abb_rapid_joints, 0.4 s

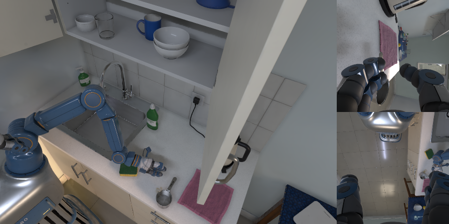R joints -58 23 -6 62 -10 111 -40, 304 60 593, 0 0 -100, 0 100 0, 115, tips 0 -72 116, 15 70 117, -15 70 117. L joints 60 47 20 113 -14 -55 147, 510 513 118, 84 42 -34, 35 6 94, 22, tips 0 23 116, 15 -21 117, -15 -21 117. Torso joints 325. Camera 806 100 1112, -38 56 -74, 79 60 5
T_ROB_R: MoveAbsJ [-58.0,23.4,-6.2,61.5,-10.4,110.8,-40.4], vmax, fine, tool0;
T_ROB_R: g_MoveTo 114.6;
T_ROB_R: Set_thumb [0.0,-71.6,115.8];
T_ROB_R: Set_index [15.3,70.4,117.4];
T_ROB_R: Set_middle [-15.3,70.4,117.4];
T_ROB_L: MoveAbsJ [59.5,47.3,19.5,112.6,-13.9,-55.5,146.9], vmax, fine, tool0;
T_ROB_L: g_MoveTo 21.7;
T_ROB_L: Set_thumb [0.0,23.0,115.5];
T_ROB_L: Set_index [15.4,-21.2,117.1];
T_ROB_L: Set_middle [-15.1,-21.3,117.2];
Set_torso [324.7];

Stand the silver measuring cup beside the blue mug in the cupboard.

T_ROB_L: MoveAbsJ [63.1,57.7,21.3,103.5,-28.0,-55.2,154.1], vmax, fine, tool0;
T_ROB_L: g_MoveTo 21.3;
T_ROB_L: Set_thumb [0.0,22.9,115.5];
T_ROB_L: Set_index [15.4,-20.9,117.2];
T_ROB_L: Set_middle [-14.8,-21.0,117.6];
